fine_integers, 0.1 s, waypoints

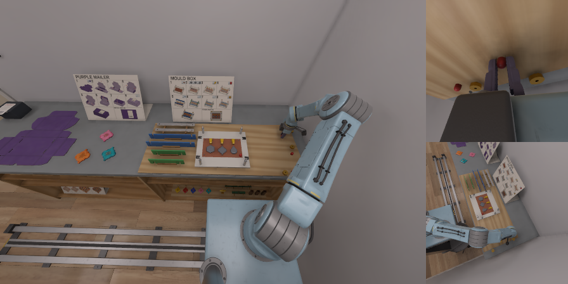R 600 -251 25, 0 0 -100, 96 -26 0, 15. Base. Head 1 54. Camera 14 186 742, 59 1 -80, 2 -100 0
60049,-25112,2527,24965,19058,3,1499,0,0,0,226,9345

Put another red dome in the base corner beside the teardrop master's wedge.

60002,-24863,3778,24895,19131,32,1023,-2,8,1,166,9338
